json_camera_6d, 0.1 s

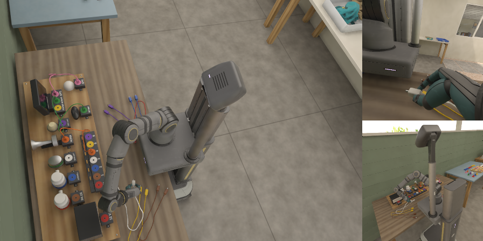R -228 316 1460, -14 -15 98, 99 6 15, 4, tips 14 27 104, 15 48 105, 6 38 52. Base. Camera 1556, 17 -46 -87
{"arm": {"position": [-0.228, 0.316, 1.460], "rotation": [0.086, -0.986, -0.139, 0.986, 0.064, 0.155], "gripper": 0.004, "thumb": [0.014, 0.027, 0.104], "index": [0.015, 0.048, 0.105], "middle": [0.006, 0.038, 0.052]}, "base": [0.000, 0.000, 0.000]}

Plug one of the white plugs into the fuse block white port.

{"arm": {"position": [-0.229, 0.316, 1.460], "rotation": [0.086, -0.987, -0.139, 0.986, 0.064, 0.154], "gripper": 0.000, "thumb": [0.017, 0.043, 0.098], "index": [0.016, 0.033, 0.099], "middle": [0.006, 0.038, 0.052]}, "base": [0.000, 0.000, 0.000]}
